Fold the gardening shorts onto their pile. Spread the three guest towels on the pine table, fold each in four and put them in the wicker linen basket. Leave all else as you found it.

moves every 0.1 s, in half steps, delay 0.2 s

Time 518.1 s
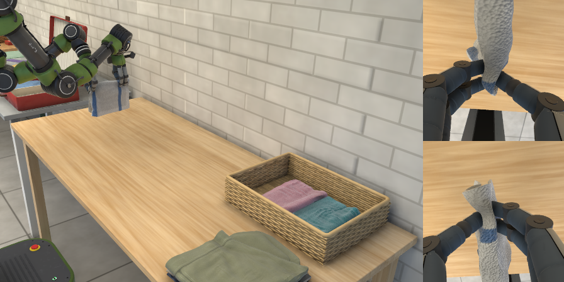C524 R399632707508599506562500422004t500482644i512502647m488504646e360608624 L372632686508599506563500422004t500507642i512486646m488486646e285619675

B505479500
B506474500
B507469501
B509464501
B510460501
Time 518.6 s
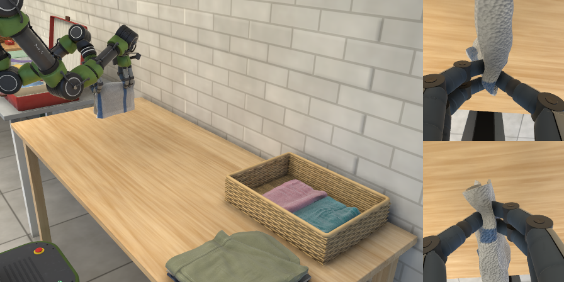C524 R408632701508599506562500422004t500482644i512502647m488504646e367608619 L380632680508599506563500422004t500507642i512486646m488486646e292619670

B511455500
B511451500
B512447501
B513444501
B514440501
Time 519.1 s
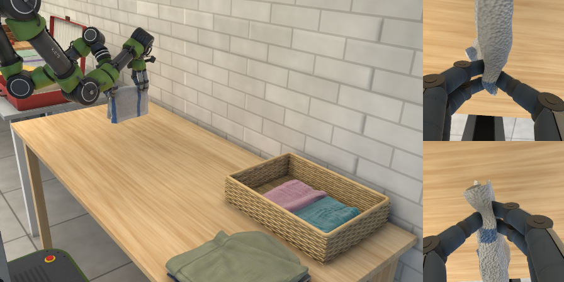C524 R429632685508599506563500422004t500482644i512502647m488504646e390608601 L402632663508599506563500422004t500507642i512486646m488486646e314619652

B515437500
B516435501
B516433501
B516430501
B517429500
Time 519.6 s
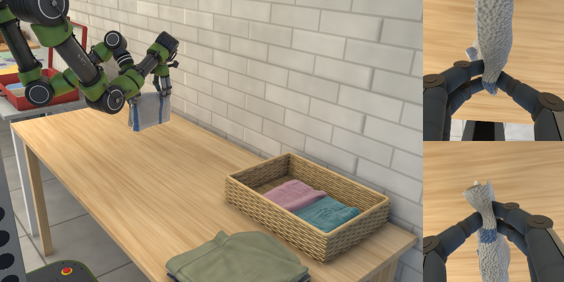C524 R456632664508599507563500422004t500482644i512502647m488504646e417608580 L429632642508599506563500422004t500507642i512486646m488486646e342619631

B517428501
B517427501
B517427501
B518427500
B518428501
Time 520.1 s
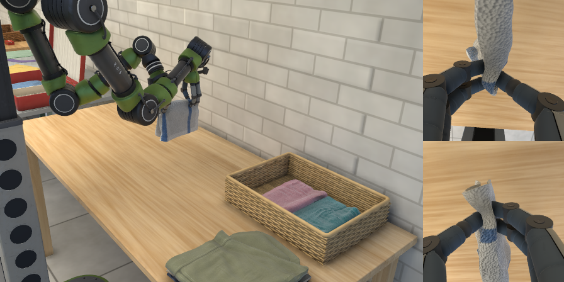C524 R485632642508599507563500422004t500482644i512502647m488504646e443608561 L458632620508599507563500423004t500507642i512486646m488486646e367619611

B517429501
B516430501
B516431501
B516434501
B515437500
